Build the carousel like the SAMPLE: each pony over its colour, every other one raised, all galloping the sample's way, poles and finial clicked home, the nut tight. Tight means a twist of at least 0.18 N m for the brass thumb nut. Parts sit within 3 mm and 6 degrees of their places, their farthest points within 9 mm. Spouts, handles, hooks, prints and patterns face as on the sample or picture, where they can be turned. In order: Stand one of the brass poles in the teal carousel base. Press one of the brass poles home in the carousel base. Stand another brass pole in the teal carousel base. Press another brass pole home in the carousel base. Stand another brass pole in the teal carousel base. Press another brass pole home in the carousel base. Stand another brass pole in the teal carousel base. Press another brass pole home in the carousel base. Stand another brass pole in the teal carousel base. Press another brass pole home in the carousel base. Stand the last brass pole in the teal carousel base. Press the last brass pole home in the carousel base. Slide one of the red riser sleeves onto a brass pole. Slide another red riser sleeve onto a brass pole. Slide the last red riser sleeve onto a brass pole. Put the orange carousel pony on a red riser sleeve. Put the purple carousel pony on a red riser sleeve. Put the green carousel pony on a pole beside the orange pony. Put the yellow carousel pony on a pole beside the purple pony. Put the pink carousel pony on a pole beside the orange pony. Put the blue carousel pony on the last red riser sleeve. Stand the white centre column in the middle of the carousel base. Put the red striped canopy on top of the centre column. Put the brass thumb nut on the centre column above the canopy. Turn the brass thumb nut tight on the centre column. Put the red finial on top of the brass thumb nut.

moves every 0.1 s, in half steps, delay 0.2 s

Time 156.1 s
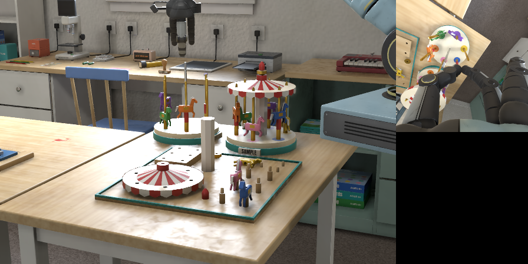C515 R486563783500600508498492600000t500487676i530611668m500508678r470613667e567469700

Ri500505496m500497499r500505496
Rt500491504m500509504
Rt500465509m500530508r500509493
Rt500444508i500512490m500556507r500509492
Rt500433498i500511492m500561501r500509492
Rt500453495m500556492r500505496
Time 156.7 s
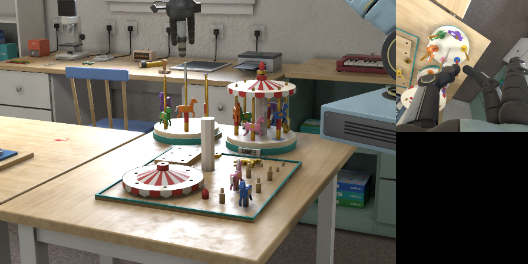C515 R486563783500600508498492600015t500479679i530610668m500517682r470615665e567469700

Rt500467491m500535491r500503497
Rt500482494i500506495m500518494r500505496
Rt500491497
R500498497t500497498m500500499
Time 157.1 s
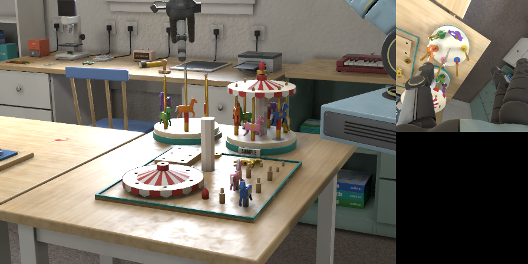C515 R486563783500600508498492600144t500417680i530620661m500584680r470621660e567469700

R493492490500494500500t500503499m500495500
R488484479500486500500t500507499m500492500
R493482462500468500500t500509499m500490500
R502482450500450500500t500510499m500490499
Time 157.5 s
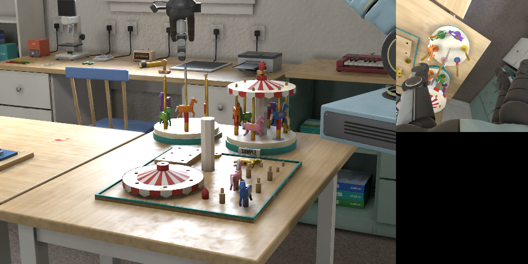C515 R485562782500600508497492600152t500410677i530624657m500588678r470624657e567469699

R514486443500438500500t500509499m500489499
R520490443500432500500t500508500m500489500
R524496443498430499500t500506500m500489500
R527498443498430499500t500506500m500489500
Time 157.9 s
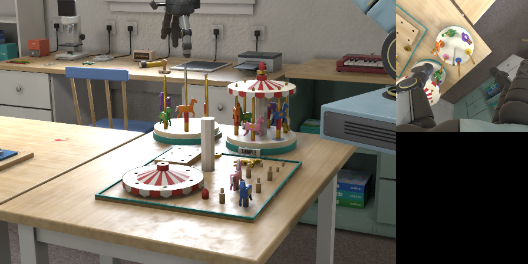C515 R485559773498600508466492594130t500422676i530624657m500575678r470624657e572462695

R528502444498430499500t500507500m500489500
R530504445500432500500t500508499m500489500e552468493
R532504449500432500500t500508499m500489500
R533504448498432499500t500509500m500488500
